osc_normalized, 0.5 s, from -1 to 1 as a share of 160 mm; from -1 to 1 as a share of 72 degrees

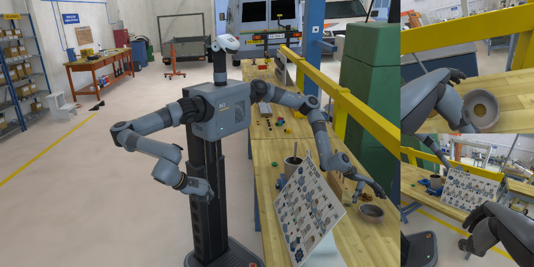R 331 -381 285, -32 27 -91, 64 77 0, 24, tips 17 26 124, 25 67 125, 6 67 125, -13 40 66. L 660 335 81, 37 -21 -90, -50 -87 0, 96, tips 17 23 116, 30 -117 117, 6 -118 118, -19 -118 115. Base. Camera 1100 -937 933, -74 56 -38, 62 78 -7

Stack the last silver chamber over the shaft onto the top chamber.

[0.000, 0.000, 0.000, 0.000, 0.000, 0.000, 0.49, 0.000, 0.000, 0.000, 0.000, 0.000, 0.000, 0.000, 0.000, 0.000, 0.000, 0.000, 0.000, 0.139, -0.083, -0.196, -0.003, 0.007, 0.000, -1.00, 0.000, 0.000, 0.000, 0.000, 0.000, 0.000, 0.000, 0.000, 0.000, 0.000, 0.000, 0.000, 0.000, 0.000, 0.000]
